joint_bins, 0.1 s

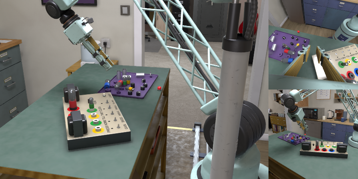R joints 5 38 80 -22 94 149, 720 -184 191, -53 -34 -78, -52 85 -2, 31. Torso joints 11. Base. Camera -225 803 595, 58 -73 -37, -79 -62 -1

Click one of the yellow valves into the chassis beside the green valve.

135 131 124 130 129 132 44 128 128 128 128
